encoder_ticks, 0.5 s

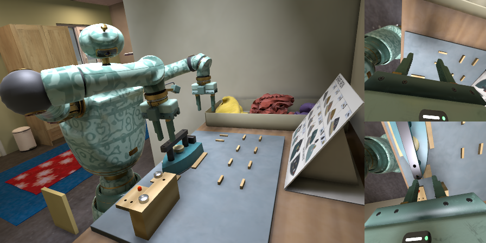R joints 124 42 -100 115 -103 98 -49, 459 -143 974, 0 10 -99, 100 0 0, 34. L joints 119 59 -98 122 137 -111 8, 439 251 952, -1 0 -100, 100 -1 -1, 60. Torso joints 225. Base. Camera 824 -659 1226, -48 82 -31, 88 46 -13
3456,2524,912,3354,879,3165,1491,34,3405,2717,938,3434,3603,786,2141,60,225,0,0,2048

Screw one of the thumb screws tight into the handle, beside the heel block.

3481,2651,821,3338,803,3197,1325,34,3405,2717,938,3434,3603,785,2141,60,225,0,0,2048
